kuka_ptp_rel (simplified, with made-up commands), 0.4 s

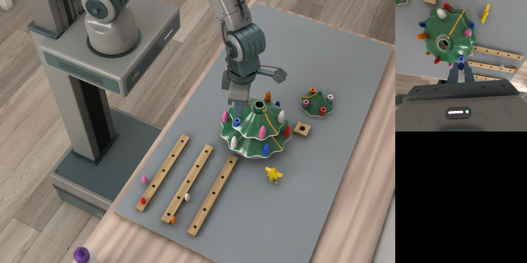R joints -7 26 -28 106 15 51 -45, 524 -125 182, 0 0 -100, 29 -96 0, 13. Torso joints 574. Base. Camera 786 -860 1155, -27 52 -81, 89 46 0

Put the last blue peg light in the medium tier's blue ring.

PTP_REL {A1 0.50, A2 0.98, A3 0.53, A4 0.63, A5 0.61, A6 -1.54, A7 -0.54}
GRIP(8.7)
